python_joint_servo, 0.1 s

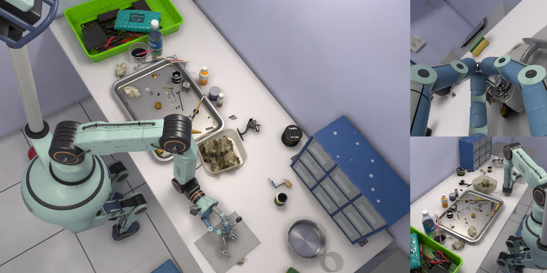R joints 36 60 112 -134 89 -9, 302 -503 66, 14 -99 6, -22 -9 -97, 6, tips 0 -11 145, 10 5 146, -10 5 146. Torso joints 197. Camera -45 -685 1513, 30 34 -89, 83 -55 7
arm.servo_j([0.637, 1.040, 1.960, -2.335, 1.557, -0.149])
arm.gripper.move(0.006)
arm.move_thumb(0.000, -0.011, 0.145)
arm.move_index(0.010, 0.005, 0.146)
arm.move_middle(-0.010, 0.005, 0.146)
torso.move(0.197)

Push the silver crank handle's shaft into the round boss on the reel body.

arm.servo_j([0.637, 1.043, 1.959, -2.335, 1.558, -0.148])
arm.gripper.move(0.008)
arm.move_thumb(0.000, -0.013, 0.145)
arm.move_index(0.012, 0.007, 0.146)
arm.move_middle(-0.012, 0.007, 0.146)
